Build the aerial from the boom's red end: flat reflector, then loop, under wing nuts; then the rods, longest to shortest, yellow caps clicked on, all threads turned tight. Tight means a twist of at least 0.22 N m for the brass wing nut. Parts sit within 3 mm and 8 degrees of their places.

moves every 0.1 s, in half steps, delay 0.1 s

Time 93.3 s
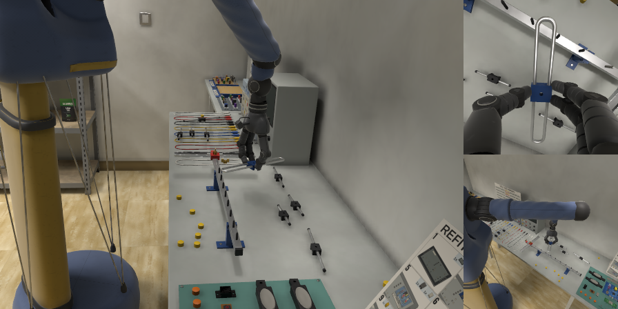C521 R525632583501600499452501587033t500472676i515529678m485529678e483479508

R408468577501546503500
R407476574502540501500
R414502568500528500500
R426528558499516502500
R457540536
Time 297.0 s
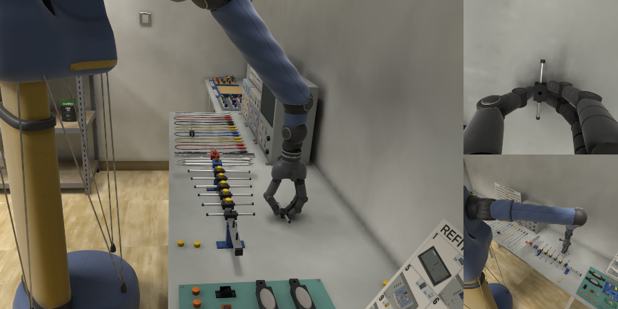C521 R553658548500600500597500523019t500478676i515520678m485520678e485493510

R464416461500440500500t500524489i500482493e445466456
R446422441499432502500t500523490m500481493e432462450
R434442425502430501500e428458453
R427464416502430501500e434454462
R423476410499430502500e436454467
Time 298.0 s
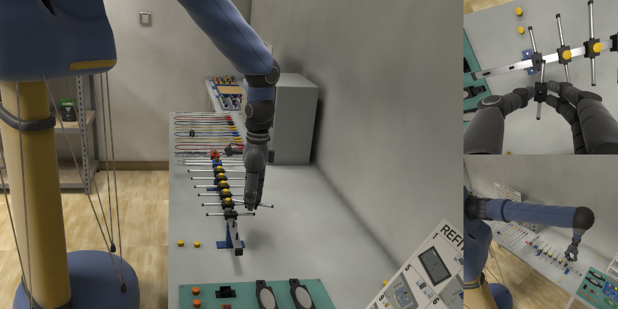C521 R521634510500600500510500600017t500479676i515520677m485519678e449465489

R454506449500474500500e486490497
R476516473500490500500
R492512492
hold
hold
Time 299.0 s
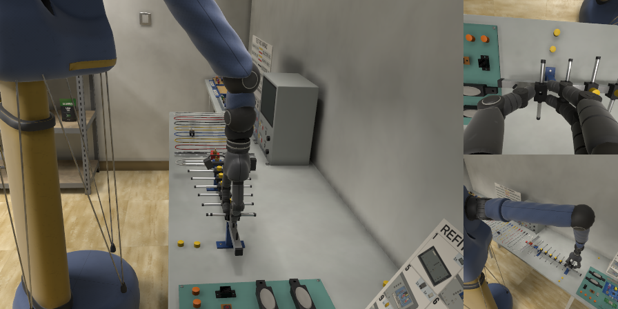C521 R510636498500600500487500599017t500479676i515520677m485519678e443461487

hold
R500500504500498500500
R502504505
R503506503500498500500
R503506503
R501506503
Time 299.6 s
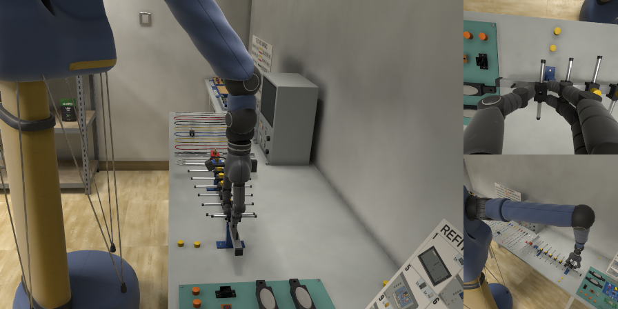C521 R511637498500600501485499599017t500479676i515520677m485519678e444462488

R499506502
R497506501
R497508501
R499508502
R499508502
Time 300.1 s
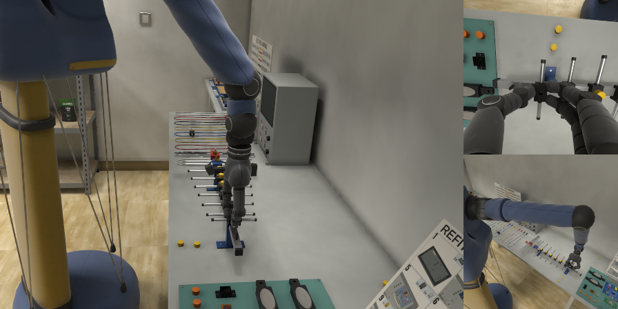C521 R511640498500600501485499599017t500479676i515520677m485519678e446463488

R499508502
R499506502
R498504504
hold
R499498502
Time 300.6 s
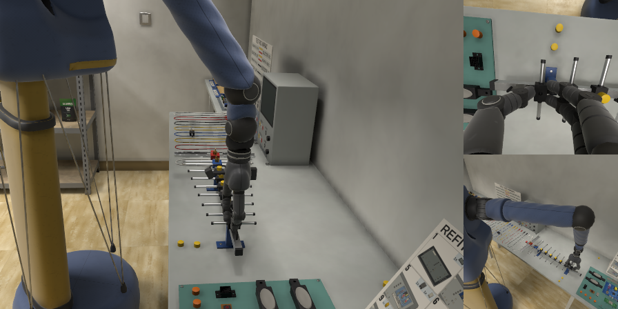C521 R511642498500600501485499599017t500479676i515520677m485519678e448464488

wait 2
R499498502t500514495i500489497m500488496
R499500502t500502499i500498499m500498499
Rt500499500i500501500m500501500
Rt500498500i500502500m500503500
Rt500497500i500503500m500504500
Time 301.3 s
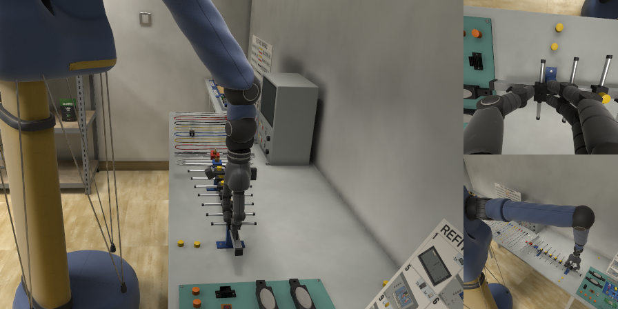C521 R511643498500600501485499599021t500477676i515521678m485520678e448465489

R499496502t500496500i500504500m500504500
R498482504i500503500m500504500
R497464507m500504500
R493446527498498499500t500499500i500501500e482480497
R487440553i500501500e478482495
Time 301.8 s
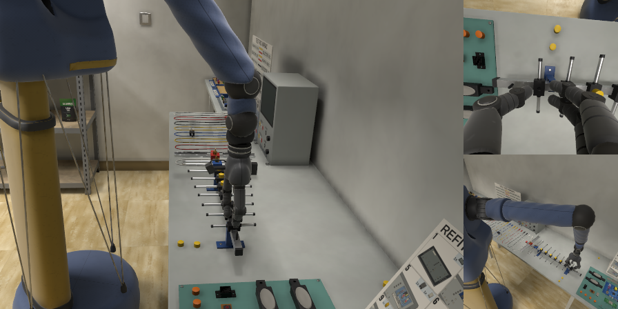C521 R511638499500600500485500599030t500473676i515525678m485526678e446462488

R481452583499494502500t500499500i500502500e490490498
R478472606499490502500e511500505
R478488616500488500500e523510507
R477498618500484500500e533518509
R475500617501480503500e539524510
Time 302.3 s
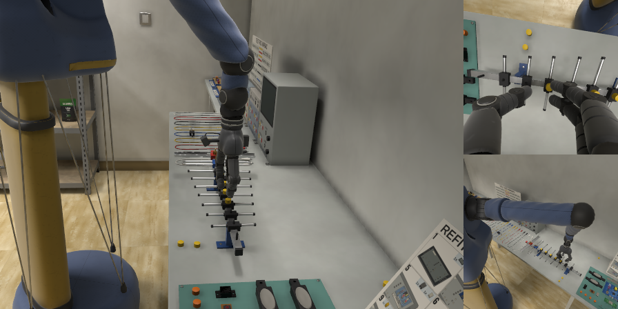C521 R506629525501600499477501597032t500472676i515527678m485527678e443459488

R473500619501478503500e543528511
R475498619500476500500
R475498619500474500500
R475500617502474501500
R475500617502474501500e559546524
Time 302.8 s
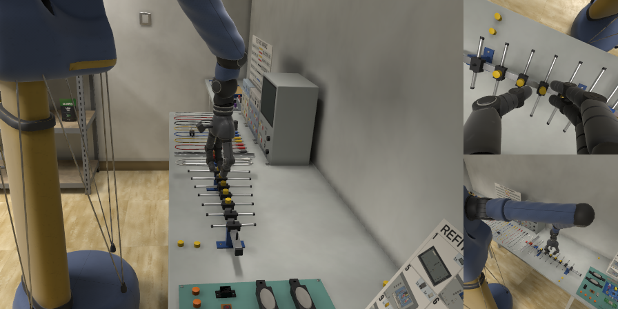C521 R499629557501600499456501590032t500472676i515527678m485527678e455465492

R475498617502474501500e565554531
R475498617500474500500e570554535
R474500617500474500500e575560544
R474500617499474502500
R475498617499474502500
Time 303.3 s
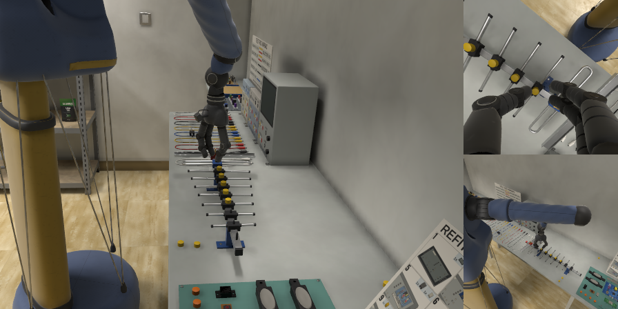C521 R492629590501600499435501576032t500472676i515527678m485527678e474480501

R474500617500474500500
R474500617502474501500
R474498615502474501500
R474498617500474500500
R474500617498474499500e579568608
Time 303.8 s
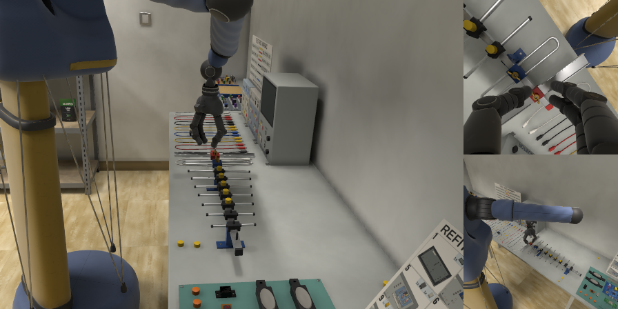C521 R486630622500600500418500557032t500472676i515527678m485527678e497500521

R474500617500474500500
R474498617500474500500
R472500616500474500500
R474498617500474500500
R474498617500474500500
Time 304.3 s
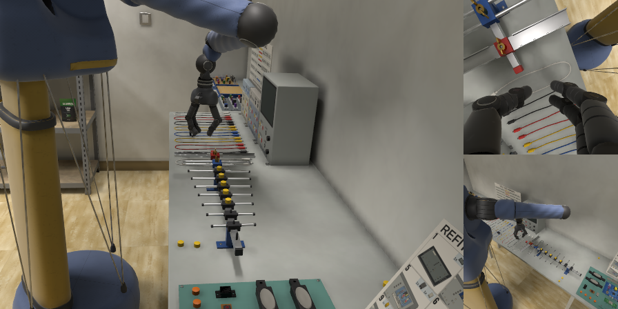C521 R480630655500600500406500534032t500472676i515527678m485527678e517519555

R473498614500474500500e534536628
R473498614500474500500e528524631
R474498617501474498500e525512634
R474498617501474498500e519504633
R474498617500476500500e512500628
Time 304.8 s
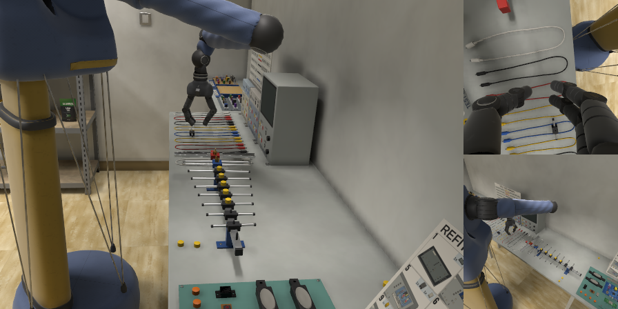C521 R473630688500600500400500509032t500472676i515527678m485527678e527528595

R474500615500478500500e506498622
R474500615503482499500e499494618
R474498610502486501500e500462621
R474500606500488500500e501426630
R474514604501490498500e495410634
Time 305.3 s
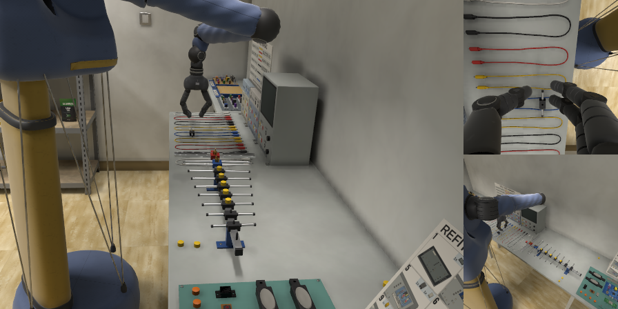C521 R467631719500600499400500492032t500472676i515527678m485527678e528524633

R477532603503494499500e481414635
R483558584502496501500e476464600
R488578556e475530557
R492576525e483552521
R496558505e490544503
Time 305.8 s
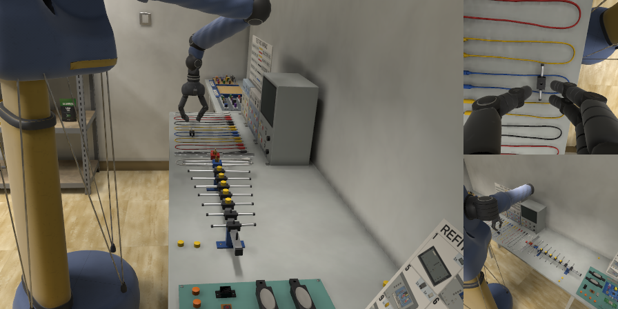C521 R462646742500600499401500487032t500472676i515527678m485527678e522512665

R496532498
hold
R496498500
hold
hold
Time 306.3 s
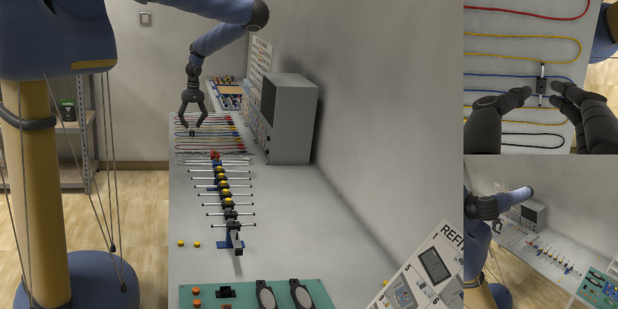C521 R462652742500600500401500487032t500472676i515527678m485527678e521518666

hold
hold
R497498497
hold
R496498498
hold
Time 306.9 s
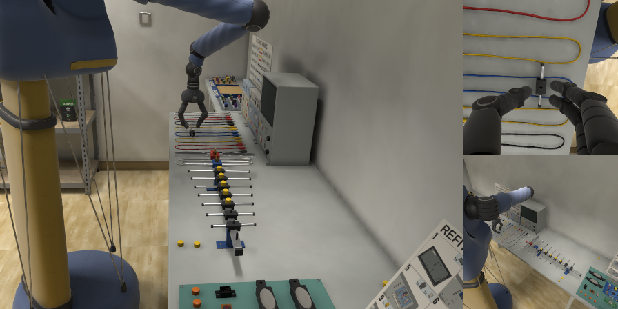C521 R462652742500600500401500487032t500472676i515527678m485527678e521518666

hold
R497506501
R497516501
R497528501
R497534501
R498528499
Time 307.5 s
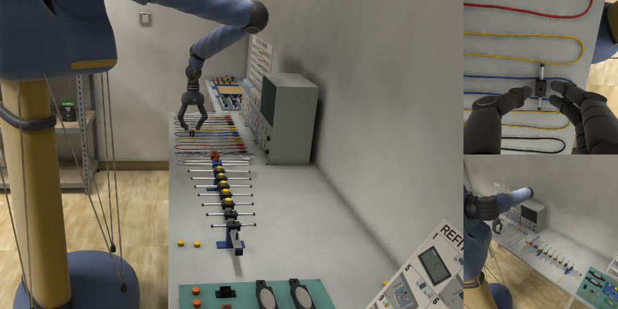C521 R462656742500600500401500487032t500472676i515527678m485527678e520520666

R498516499
R498506499
hold
hold
hold
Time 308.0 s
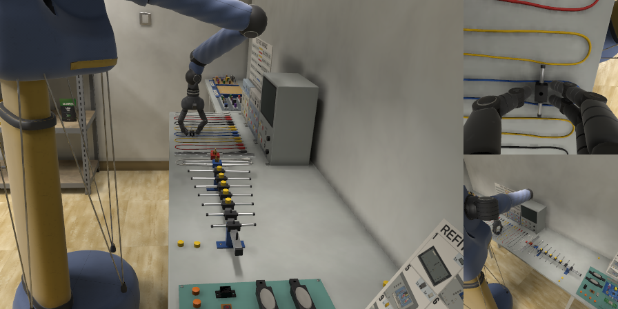C521 R462661742500600500401500487032t500472676i515527678m485527678e519524666

R496498498t500504500i500496500m500496500
hold
R498498499i500496500m500496500
Rt500504500i500496500m500496500
Ri500496500m500496500
R497494501t500504500i500496500m500496500
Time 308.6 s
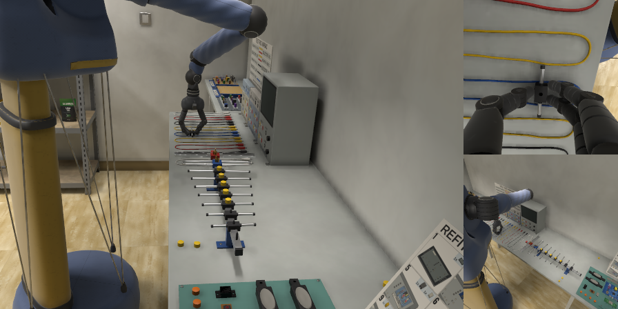C521 R462661742500600500401500487022t500477676i515522678m485522678e520524666

R497480501t500503499i500498499m500498499
R497462501t500512496i500491497m500491497
R498438499500502500500t500521491i500484494m500484494e510462496
R499416493500504500500t500523489i500482493m500482493e515446491
R502402473498506499500t500523490i500481493m500481493e523440471
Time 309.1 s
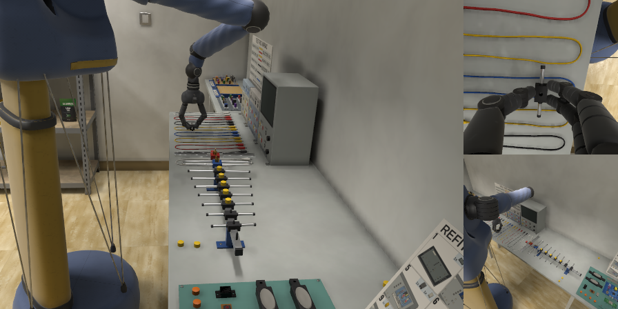C521 R462650741500600500401500488018t500480676i515521678m485520678e521519665

R509402447498508499500e528442447
R514424419500510500500e533450419
R518452397500514500500
R522476384497518501500
R520492383497520501500
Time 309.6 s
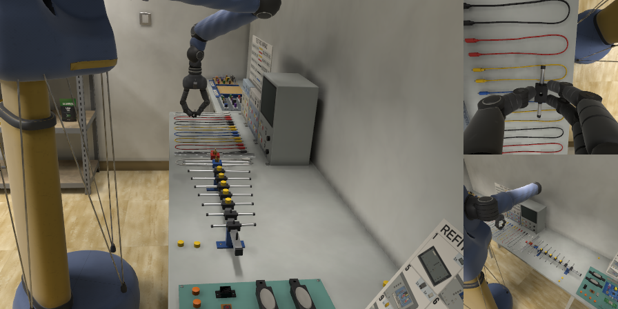C521 R466631721501600501400501498017t500480675i515520678m485520678e529504648

R520500383498522499500e517496379
R518500382498524499500
R518498382497526501500
R519498380497526501500
R522498379498526499500e490492355
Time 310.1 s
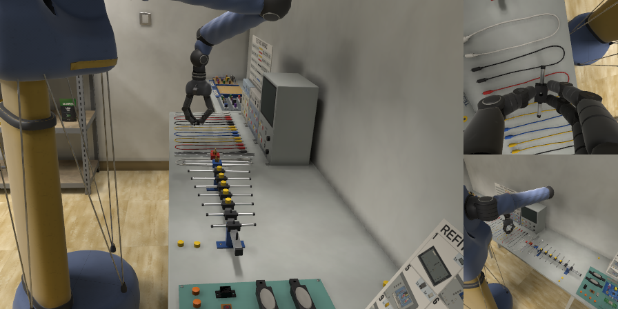C521 R473631688500600500402500521017t500480675i515520678m485520678e533504614

R521498381498524499500e482488354
R519496385498524499500e473490350
R519498385498526499500e461494343
R519498387500526500500e448490342
R519498387500524500500e439484343
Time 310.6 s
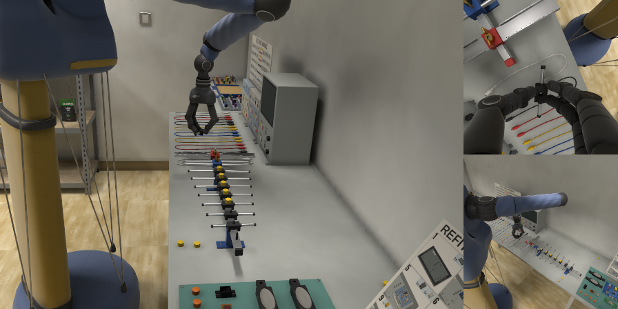C521 R479631655500600500410500544017t500480675i515520678m485520678e526502573

R517498390498524499500
R518496393498524499500
R519498395498522499500
R519498395498522499500
R518498393498524499500
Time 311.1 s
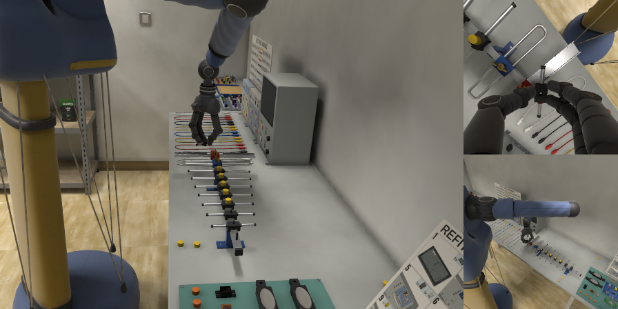C521 R485631625500600499422501563017t500480675i515520678m485520678e507498534

R519498391500524500500
R519498387500524500500e379484383
R519496385499524497500e376488393
R519498385499524497500
R520498383498526499500
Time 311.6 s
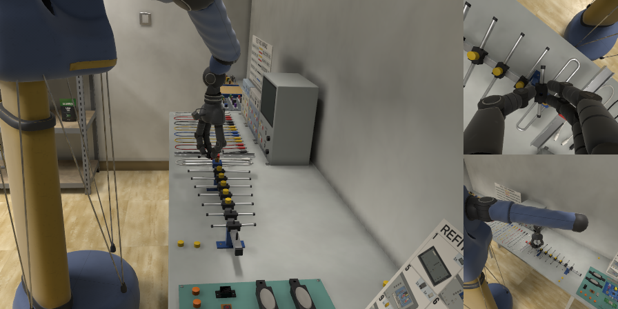C521 R491631593500600500439500579017t500480675i515520678m485520678e477494502

R522498384498526499500
R522496384498526499500e389488444
R520498383500526500500e398492449
R520498383501524498500e408488460
R519498385498524499500e419494471
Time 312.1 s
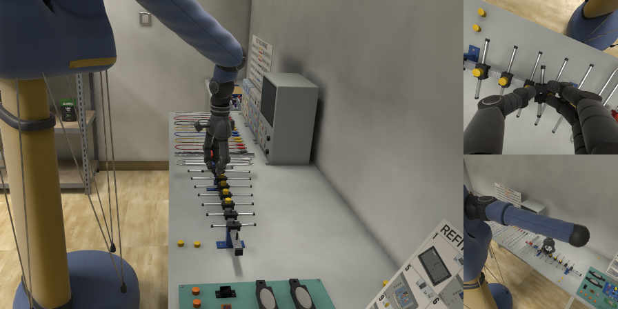C521 R497632560499600500460500592017t500480675i515520678m485520678e446490485

R522494384498524499500e434492477
R524498384498522499500e442494483
R523498386499520497500e453494487
R522498384498516499500e461496490
R522498384498512499500e474492494
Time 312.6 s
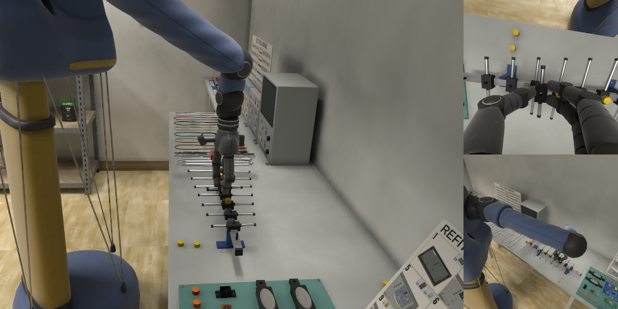C521 R504631527500600500480500598017t500480675i515520678m485520678e427487479

R522498384498510499500e480496496
R521498385498508499500e488498497
R522500388e496502498
R523500391e508498501
R518510410
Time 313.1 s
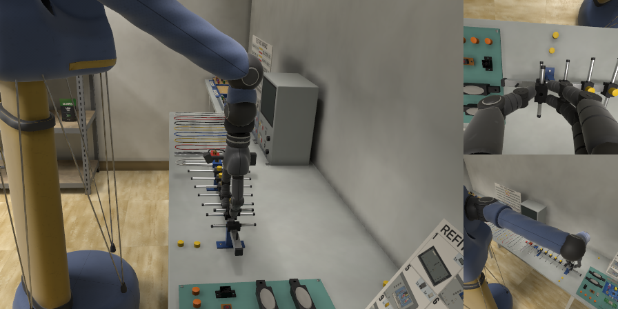C521 R510632494499600500487500599017t500480675i515520678m485520678e420486477

R510516444
R506516474
R502508494
hold
hold
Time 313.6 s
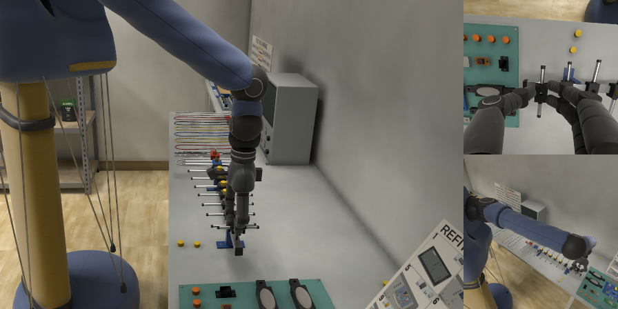C521 R512636482499600500487500599017t500480675i515520678m485520678e422486478

hold
R499498502
hold
R502498505
hold
hold
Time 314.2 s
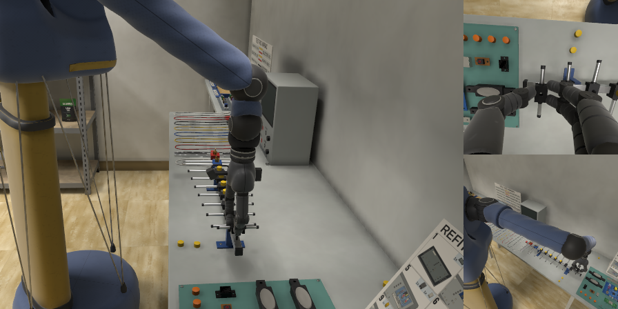C521 R512636483500600499487501599017t500480675i515520678m485520678e422486478

hold
R497498503
R496502500
R496506500500498500500
R497508501
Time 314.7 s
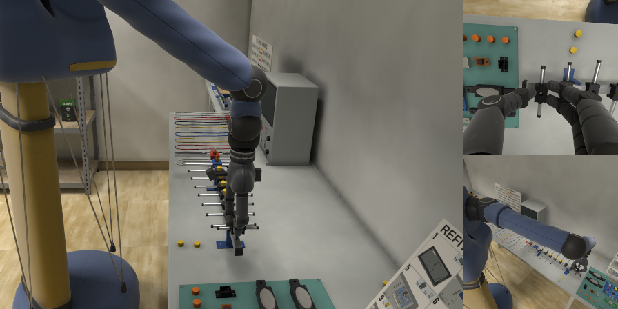C521 R512637482500600499487501599017t500480675i515520678m485520678e422486478

R499508502
R501506503
R500506504
R498506504
R499506502
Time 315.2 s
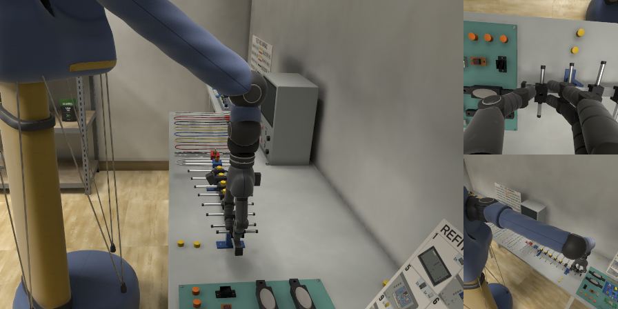C521 R512639483500600500486500599017t500480675i515520678m485520678e423487478

R499506502
R499508502t500521491i500480492m500481492
R499508502
R499504502
Re508514501
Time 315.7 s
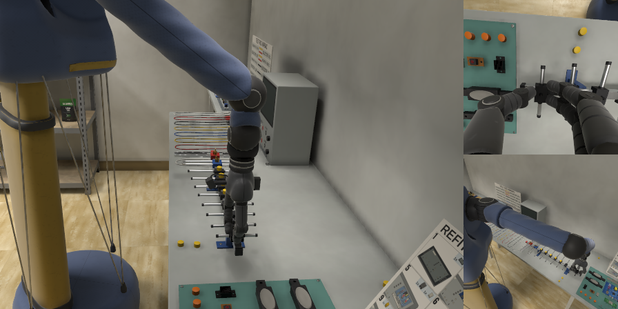C521 R512642482500600500486500599017t500480675i515520678m485520677e425488478

R498498504
hold
R499498502
Rt500513495i500488496m500488496
R499498502t500502499i500498499m500498499
Rt500499500i500501500m500501500
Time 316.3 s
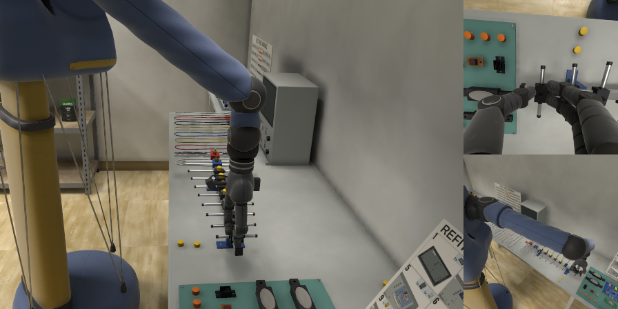C521 R512642482500600500486500599018t500480676i515520678m485520677e424489478

Rt500498500i500502500m500503500
Rt500497500i500503500m500503500
Rt500497500i500504500m500504500
R498494504t500497500m500504500
R498480504
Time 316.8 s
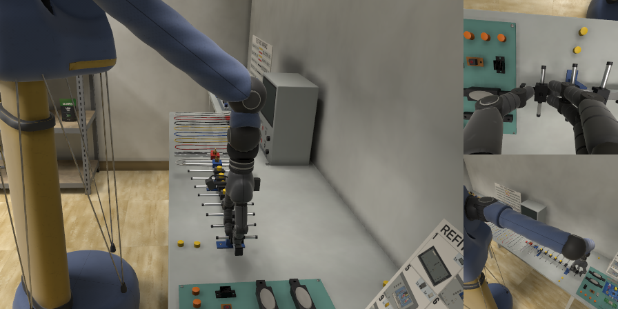C521 R512643482500600500486500599025t500476676i515524678m485523677e424489478

R499468502t500498500
R499462502501500498500i500501500
R499466502t500498500
R497480501
Rt500499501m500501501
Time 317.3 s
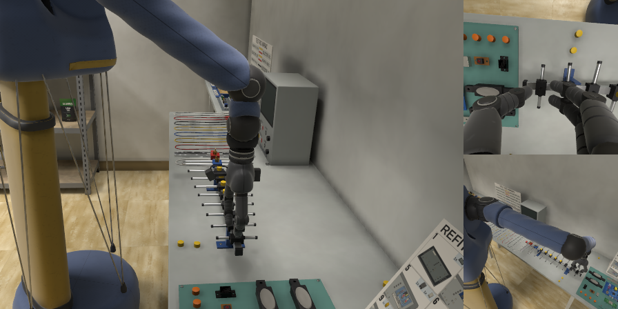C521 R512635482501600500486500599031t500473676i515527678m485526677e421485478

hold
R500498504
hold
hold
R498496504
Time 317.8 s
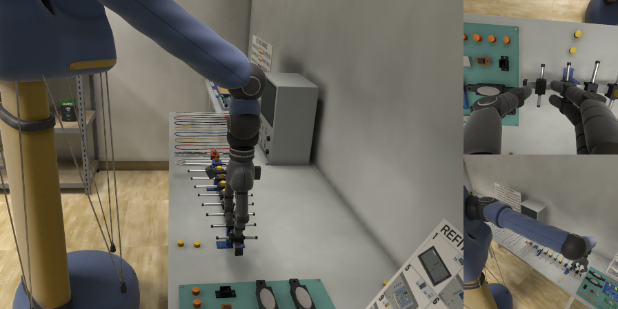C521 R512635483501600500486500599032t500472677i515527678m485527678e421485478

R498496504
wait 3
Rt500494502i500507502m500506502
Rt500478505i500523505m500524505
Rt500454504i500546504m500546503
Rt500447498i500551499m500550498
Rt500460495i500535496
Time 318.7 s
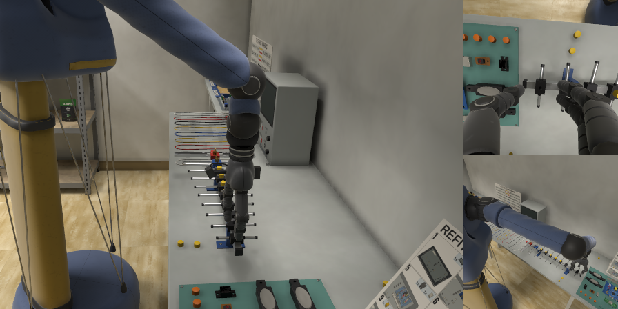C521 R512635483501600500486500599080t500448682i515551684m485551684e421485478

Rt500480495i500521495m500521495
Rt500493497
hold
Rt500502499i500499499m500498499
R498490504t500510500i500490500m500489500
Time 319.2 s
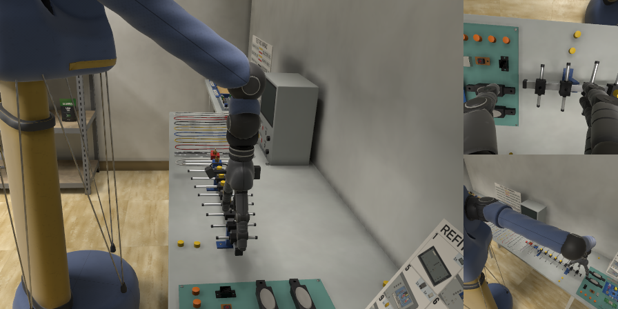C521 R512635483501600500486500599152t500408677i515590679m485590678e421485478

R498484504t500512500i500489500m500488500e506506502
R493478506499500502500t500511500i500490500m500489500e503504499
R487476510t500508499i500490499m500489499
R474482515500498500500t500506500i500490500m500489500
R463494522t500506500i500490500m500489500
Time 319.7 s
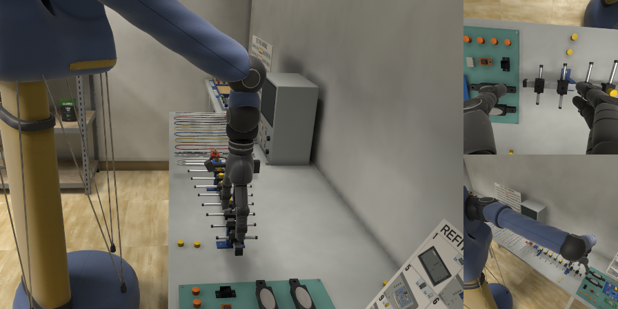C521 R510631483500600500486500599127t500424677i515575679m485573678e418484477

R453496524500498500500t500506500i500489500m500488500
R447504530502496501500t500507500i500490500m500488500e476500496
R441510532t500508500i500489500m500488500e467506495
R441514532500498500500t500509500i500489500m500488500e469508496
R441518532500498500500t500509500i500489500m500488495e471510497
